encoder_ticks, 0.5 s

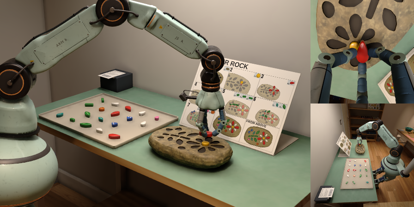R joints 46 44 73 8 57 -46, 410 -436 102, 0 1 -100, 100 -6 0, 23, tips 0 -19 147, 18 10 147, -17 10 147. Torso joints 260. Base. Camera -817 -1281 753, 70 62 -35, 66 -75 0
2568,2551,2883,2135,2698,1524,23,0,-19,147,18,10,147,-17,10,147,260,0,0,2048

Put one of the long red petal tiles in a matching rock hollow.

2598,2626,2757,2130,2744,1551,9,0,-15,145,13,7,145,-13,8,145,260,0,0,2048
